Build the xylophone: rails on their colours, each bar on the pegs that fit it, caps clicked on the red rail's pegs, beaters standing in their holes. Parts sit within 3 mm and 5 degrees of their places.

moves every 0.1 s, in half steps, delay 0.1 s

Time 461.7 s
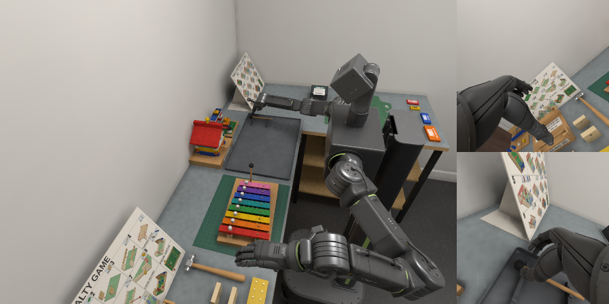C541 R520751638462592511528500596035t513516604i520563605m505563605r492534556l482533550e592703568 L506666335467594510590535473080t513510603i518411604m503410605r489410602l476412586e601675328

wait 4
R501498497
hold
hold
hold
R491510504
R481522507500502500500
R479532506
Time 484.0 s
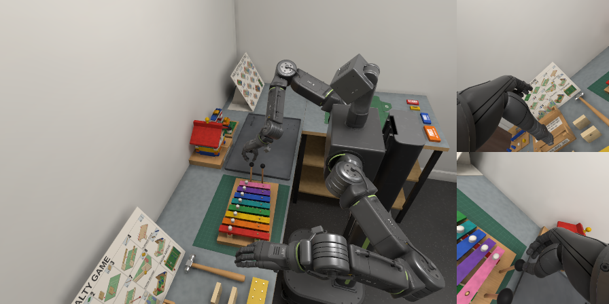C541 R508719487500600500404500528014t513526605i519553605m505553606r492534556l482533550e551641545 L505666335467594510590535473080t513510603i518411604m503410605r489410602l476412586e601675328

R507520501
R503512501
R498504501
R496502500
R494500501
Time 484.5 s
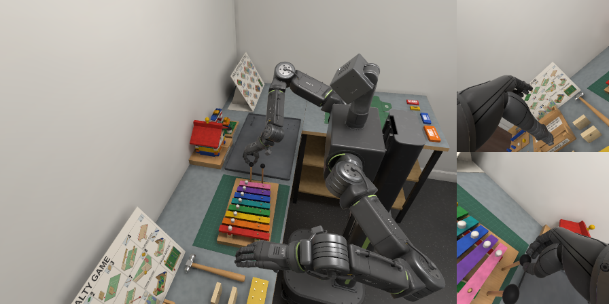C541 R508723487500600500404500529014t513526605i519553605m505553606r492534556l482533550e550643544 L505666335467594510590535473080t513510603i518411604m503410605r489410602l476412586e601675328

Ri501501500
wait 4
R503498501
Ri499499500
R503496501
hold
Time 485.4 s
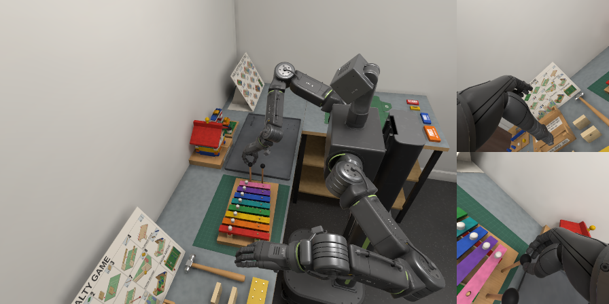C541 R507723486500600500404500529015t513526605i520554605m505553606r492534556l482533550e550643544 L505666335467594510590535473080t513510603i518411604m503410605r489410602l476412586e601675328

R501494502
R501492502
R503488501
R503480501
R504476503
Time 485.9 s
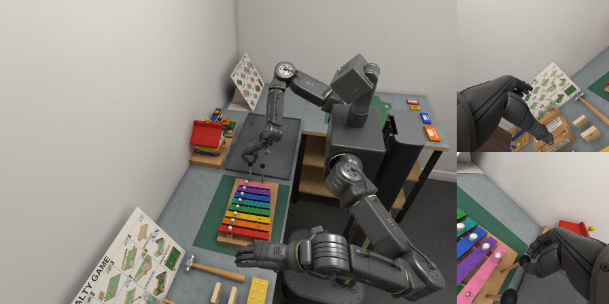C541 R507721486500600500404500528014t513526605i520553605m505553606r492534556l482533550e551642544 L505666335467594510590535473080t513510603i518411604m503410605r489410602l476412586e601675328

R504480503
R503488501
hold
hold
hold
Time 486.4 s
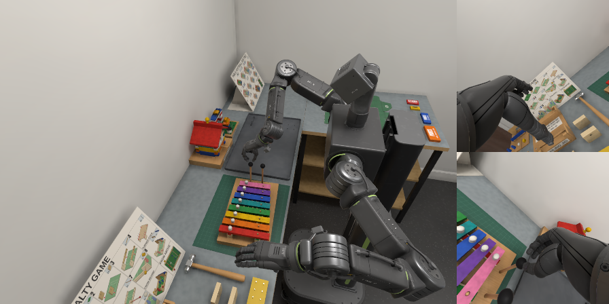C541 R507718486500600500404500529014t513526605i520553605m505553606r492534556l482533550e552641545 L505666335467594510590535473080t513510603i518411604m503410605r489410602l476412586e601675328

hold
hold
hold
R503478501t500497500i500503500m500503500
R503454501t500492500i500508500m500508500e516470501
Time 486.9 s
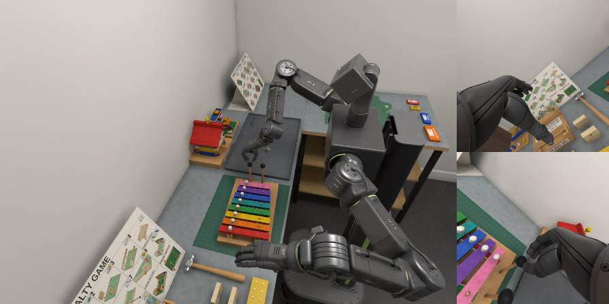C541 R507718486500600500404500529015t513525605i520553605m505553606r492534556l482533550e552640545 L505666335467594510590535473080t513510603i518411604m503410605r489410602l476412586e601675328

R503426501t500489500i500511500m500511500e530438496
R504408503e540420491
R503408501e541428493
R503422501e534448496
R503450501
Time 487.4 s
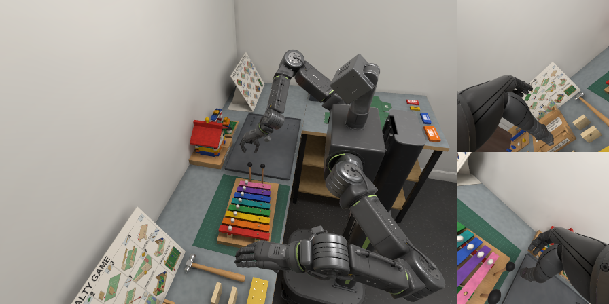C541 R507701486500600500404500528036t513515605i520564605m505564606r492534556l482533550e559627544 L506666334467594510590535473080t513510603i518411604m503410605r489410602l476412586e601675328

hold
hold
hold
hold
hold
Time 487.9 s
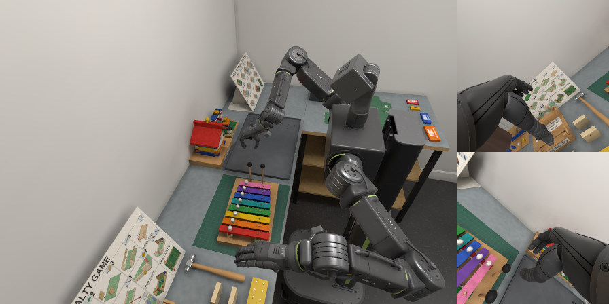C541 R507698486500600500404500528037t513514605i520564605m505564606r492534556l482533550e560626544 L505666335467594510590535473080t513510603i518411604m503410605r489410602l476412586e601675328

hold
hold
hold
hold
hold
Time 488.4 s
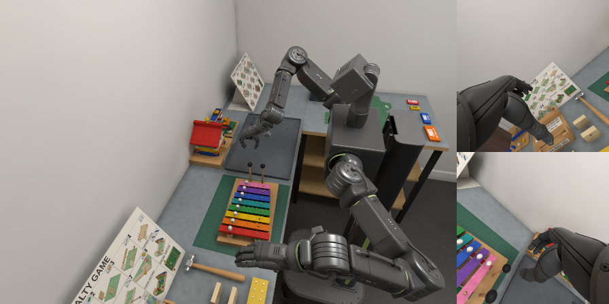C541 R507698486500600500404500528037t513514605i520564605m505564606r492534556l482533550e560626544 L505666335467594510590535473080t513510603i518411604m503410605r489410602l476412586e601675328

done
